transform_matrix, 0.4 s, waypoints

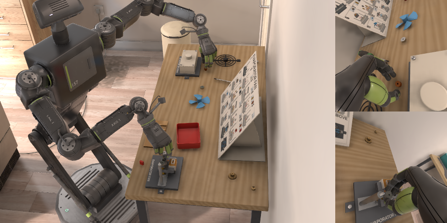R 558 -40 955, 1 0 -100, 98 -18 1, 12, tips 14 33 124, 24 60 125, 6 59 125, -9 40 57, -21 41 51. L 316 627 901, -1 0 -100, -85 52 0, 28, tips 15 -25 124, 23 -68 125, 6 -68 125, -10 -40 66, -22 -39 60. Base. Camera 1350 -926 2193, -49 58 -65, 80 60 -7
right matrix: 0.176 0.984 0.012 0.558 0.984 -0.176 0.000 -0.040 0.002 0.012 -1.000 0.955; gripper: 0.012; thumb: 0.014 0.033 0.124; index: 0.024 0.060 0.125; middle: 0.006 0.059 0.125; ring: -0.009 0.040 0.057; little: -0.021 0.041 0.051
left matrix: -0.524 -0.852 -0.005 0.316 -0.852 0.524 -0.004 0.627 0.006 0.002 -1.000 0.901; gripper: 0.028; thumb: 0.015 -0.025 0.124; index: 0.023 -0.068 0.125; middle: 0.006 -0.068 0.125; ring: -0.010 -0.040 0.066; little: -0.022 -0.039 0.060
base: 0.000 0.000 0.000

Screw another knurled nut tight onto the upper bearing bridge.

right matrix: -0.330 0.944 0.003 0.558 0.944 0.330 0.002 -0.039 0.001 0.004 -1.000 0.956; gripper: 0.021; thumb: 0.014 0.028 0.124; index: 0.023 0.065 0.125; middle: 0.006 0.063 0.125; ring: -0.009 0.039 0.058; little: -0.021 0.040 0.053
left matrix: -0.524 -0.852 -0.006 0.317 -0.852 0.524 -0.005 0.627 0.007 0.002 -1.000 0.900; index: 0.024 -0.069 0.125; little: -0.021 -0.039 0.060
